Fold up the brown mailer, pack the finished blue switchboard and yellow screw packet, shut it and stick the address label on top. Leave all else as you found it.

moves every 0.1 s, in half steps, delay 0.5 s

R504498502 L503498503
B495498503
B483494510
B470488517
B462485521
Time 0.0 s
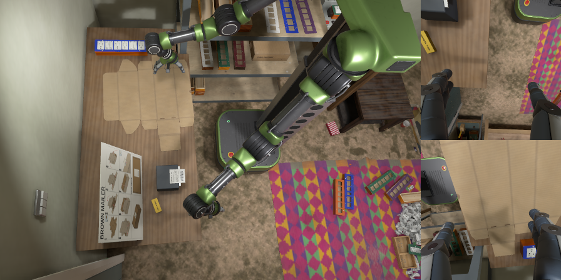C570 R492848461500600500400500495126t500425646i512574647m488574647e555762476 L543848282500600500600500505126t500575645i512426647m488426647e586772339

B465486520
B476491513
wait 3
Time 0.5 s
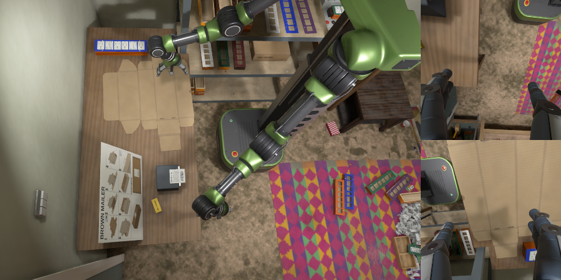C570 R501849458501600500400501490126t500425646i512574647m488574647e565764478 L560849282501600501600499510126t500575645i512426647m488426647e602773343

R489506497
hold
hold
hold
hold
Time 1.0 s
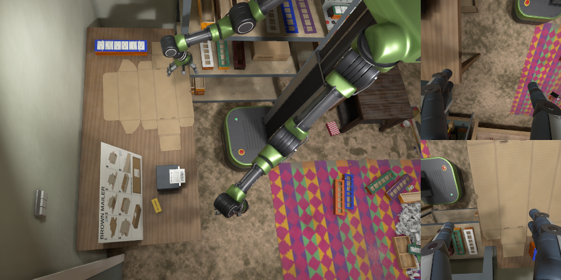C570 R507848458500600500401500488126t500425646i512574647m488574647e568761478 L570848283500600500599500512126t500575645i512426647m488426647e609772343

hold
hold
hold
hold
hold
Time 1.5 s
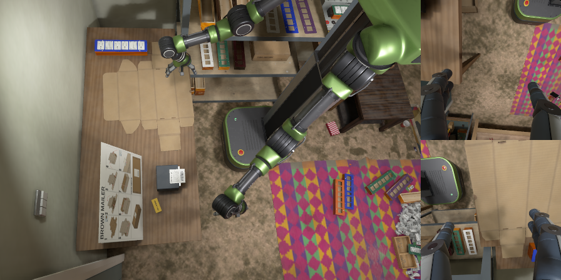C570 R509847459500600500401500488126t500425646i512574647m488574647e569763478 L572848284500600500599500512126t500575645i512426647m488426647e610773344

R489500500497500511500 L507494504
R470504495495504518500 L497498508500498503500
R456498500491518522500 L461514531500490514500
R453488511488532519500 L422530560499480525500
R453478523484544518500 L396536588503470533500
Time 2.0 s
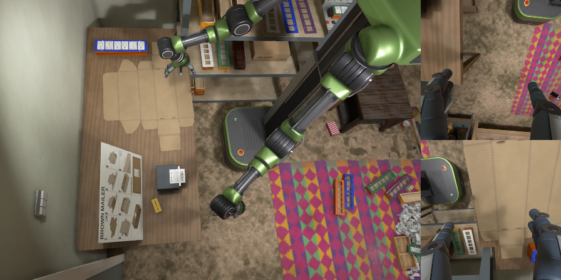C570 R507848458500600500401500488126t500425646i512574647m488574647e569762478 L570848283500600500599500512126t500575645i512426647m488426647e610772344

R454474530481548515500 L388530606506464536500
R455470531480550516500 L389520616510460534500
R457470530478552518500 L395510622516458532500
R455468531478552518500 L395500624519456529500
R454466530478552518500 L399494629523456528500
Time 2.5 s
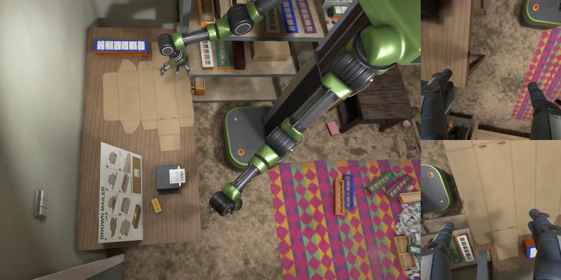C570 R499847459487599495401488503126t500425646i512574647m488574647e569764481 L560852290489599500597510521126t500575645i512426647m488426647e609774347

R453466528478550518500 L400486630525458526500
R454466530478550518500 L404478632525458523500
R455464531477552519500 L406472633526460522500
R455460534477552519500 L407464635526460522500
R458460534477554519500 L411460636526462522500
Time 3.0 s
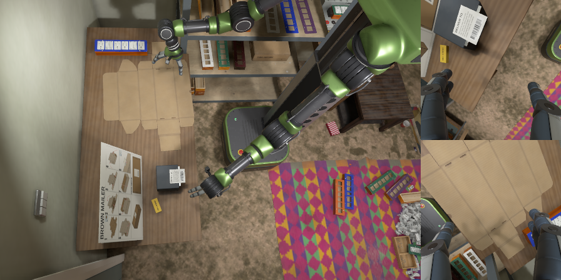C570 R489841464473596489411479540126t500425646i512574647m488574647e573768489 L537855315468595503583526550126t500575645i512426647m488426647e608777355

R457456533478554518500 L413456635526462522500
R457456533477554516500 L416452635526464519500
R457454533477556516500 L417448634526464519500
R458454531476556515500 L417444634525464518500
R459452533476558515500 L420442634525464518500
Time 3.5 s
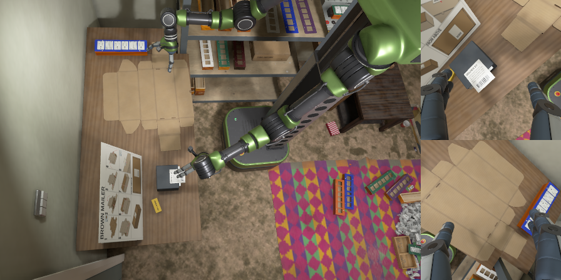C570 R478834470456589487435478572126t500425646i512574647m488574647e578773494 L517849341453588507560527575126t500575645i512426647m488426647e608780365

R459450533476558515500 L420440634525464518500
R461450531476558515500 L421438635526464516500
R458448531476558515500 L423438634529462514500
R457448530476558515500 L423438634531462509500
R454448533477558516500 L421440632532460505500
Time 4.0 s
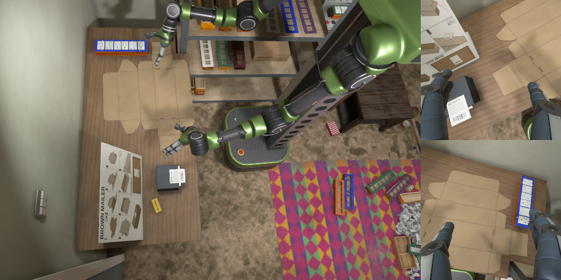C570 R469825477443582494471487595126t500425646i512574647m488574647e582776497 L499839368441580507535518592126t500575645i512426647m488426647e608783374

R455450531478554515500 L424444627532462502500
R467462523486538511500 L447460592525472501500
L472476552
R497490503497508503500
R501494499
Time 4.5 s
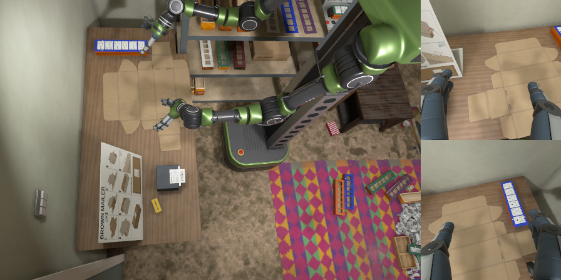C570 R459815484435576506512503599126t500425646i512574647m488574647e584777497 L482827396433574505508501600126t500575645i512426647m488426647e604781383

hold
hold
hold
hold
R503498500 L503498497
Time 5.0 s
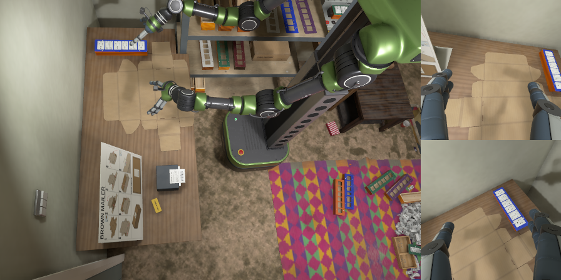C570 R455810487433574512528511595126t500425646i512574647m488574647e584777497 L475822408433574504496490599126t500575645i512426647m488426647e600779387

hold
hold
hold
L503496500
hold
hold
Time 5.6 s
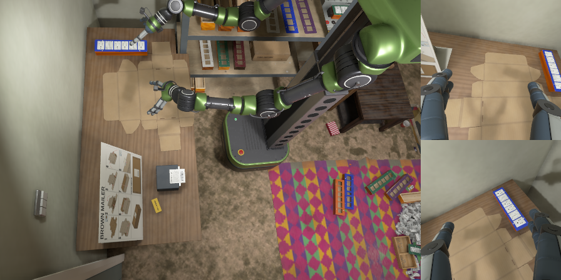C570 R454810487433574512529511595126t500425646i512574647m488574647e584777497 L475822407432574505496490599126t500575645i512426647m488426647e600779387

R503500500 L503500500
R504508499e497508500 L503508500e494508500
R504520499e497520500 L503520500e494520500
R504534499e497536500 L503534500e494534500
R503546500e496544498 L501548499e494544500
R503558500e497550500 L501560499e494550500
R503562500e497552500 L501564499e494552500
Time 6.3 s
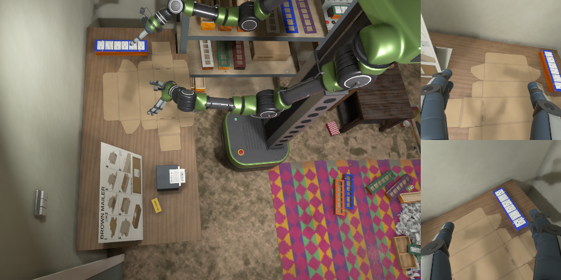C570 R455810487433574512528511595126t500425646i512574647m488574647e584777497 L475823407432573505496490599126t500575645i512426647m488426647e600779387

R503562500e497552500 L503562500e496552498
R501554499e496552498 L504554499e496552498
R501552499e496552498 L504552499e497552500
R501552499e496552498 L504552499e496552498
R503554500e496552498 L503556500e494552500
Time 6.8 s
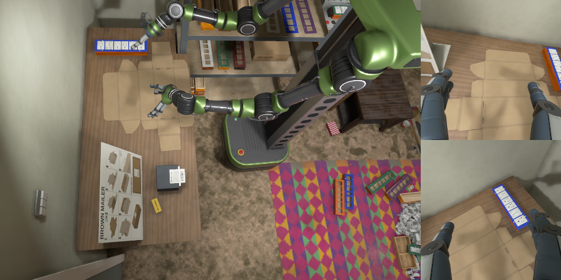C570 R455820487433574512529511595126t500425646i512574647m488574647e584787497 L475833407432573505496490599126t500575645i512426647m488426647e600788387

R503552500e497552500 L503554500e494552500
R503552500e497552500 L503552500e494552500
R503552500e497552500 L503552500e494552500
R503554500e496552498 L503554500e494552500
R501552499e496552498 L503554500e494552500
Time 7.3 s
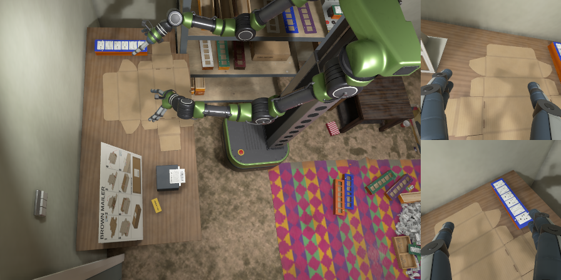C570 R455832487433574512529511595126t500425646i512574647m488574647e584798497 L475845407432573505496490599126t500575645i512426647m488426647e600800387

R501552499e496552498 L501552499e494552500
R501552499e496552498 L501552499e494552500
R503552500e497552500 L501550499e494552500
R503550500e497552500 L503550500e496552498
R503550500e497552500 L503550500e497552500
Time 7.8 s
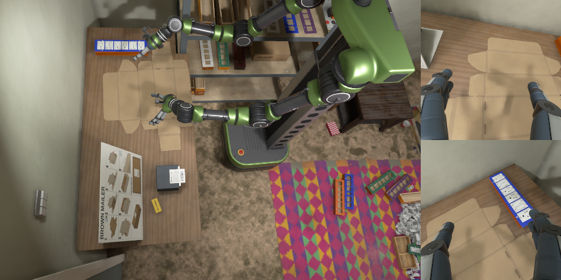C570 R455844487433574512529511595126t500425646i512574647m488574647e584809497 L475856407432574505496490599126t500575645i512426647m488426647e600811387

R503546500e497552500 L503548500e497552500
R503538500e496552498 L503540500e497552500
R501526499e496538498 L503528500e497538500
hold
hold
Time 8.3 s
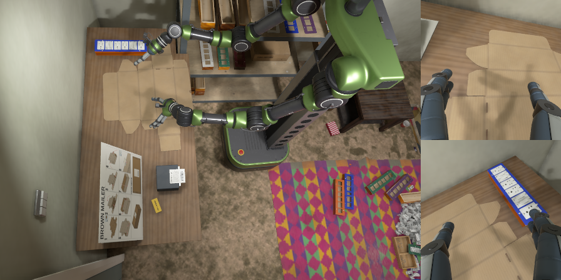C570 R455855487433574512528511595126t500425646i512574647m488574647e584820497 L475867407432573505496490599126t500575645i512426647m488426647e600822387

L501500499
hold
R503500500
hold
R503500500
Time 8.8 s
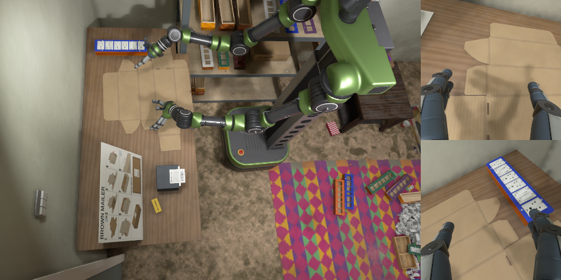C570 R455860487433574512528511595126t500425646i512574647m488574647e584828497 L475873407432574505496490599126t500575645i512426647m488426647e600830387

R503536500 L503502500
R503586500500502500500 L501506501
R503596500
R503566500 L501504501
R503528500
hold
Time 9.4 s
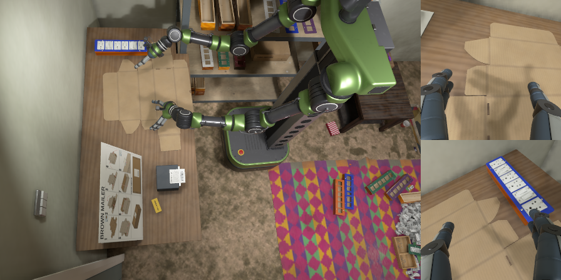C570 R455861487433574512528511595126t500425646i512574647m488574647e584828497 L475873407432573505496490599126t500575645i512426647m488426647e600830387

hold
hold
R501520499 L501520501
R502540496 L500542503
R503550494 L501552504
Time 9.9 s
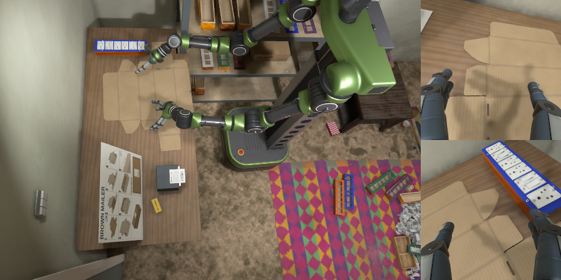C570 R455874488433574512529511595126t500425646i512574647m488574647e584828497 L475874407432573505496490599126t500575645i512426647m488426647e600830387

R504546493 L503546506
R510534493 L507534507
R514524492 L510524510
R520514489 L515514513
R522506485 L518506513
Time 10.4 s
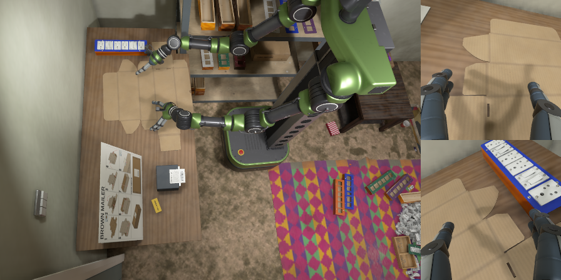C570 R455879487434574512529511595126t500425646i512574647m488574647e583827497 L475879408432574505496490599126t500575645i512426647m488426647e599829387

R522500471500498500500 L523502498
R524500458 L526498478500498500500
R524500447500496500500 L528498460
R523500443500494500500 L531498454501496499500
R527500444500494500500m500497501 L534500454503494500500
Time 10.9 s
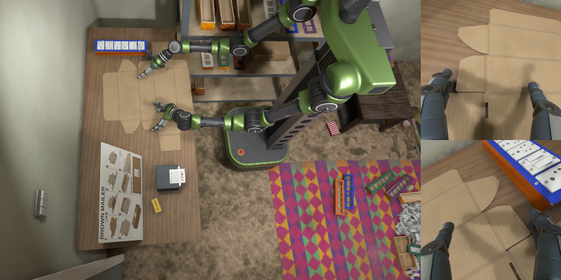C570 R457884485433574512529511595126t500425646i512574647m488574647e585828496 L476884410432573505496490599126t500575645i512426647m488426647e601830388

R530498444499492501500 L539500460501494501500
R537498451499490501500 L543500464500492500500
R544498456499488501500m500495502 L546500467500492500500m500502501
R548498460500490500500 L550500475500492500500m500503501
R548500460499492499500m500494503 L552500479500492500500
